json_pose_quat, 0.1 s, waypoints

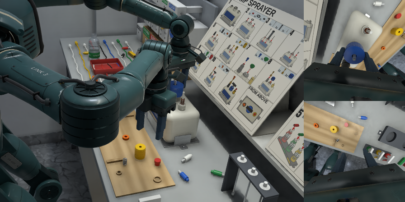R 395 -274 186, -1 -1 -100, 53 -85 0, 52. L 577 -27 163, 0 1 -100, -97 -24 -1, 57. Base. Camera 120 -933 689, 33 80 -50, 94 -35 7
{"right": {"position": [0.395, -0.274, 0.186], "rotation": [0.002, 0.961, 0.277, -0.004], "gripper": 0.052}, "left": {"position": [0.577, -0.027, 0.163], "rotation": [0.006, -0.788, 0.616, 0.002], "gripper": 0.057}, "base": [0.000, 0.000, 0.000]}

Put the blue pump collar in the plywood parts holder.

{"right": {"position": [0.394, -0.273, 0.187], "rotation": [0.005, 0.962, 0.274, -0.001]}, "left": {"position": [0.577, -0.025, 0.165], "rotation": [0.006, -0.870, 0.493, 0.003], "gripper": 0.049}, "base": [-0.001, 0.000, 0.000]}
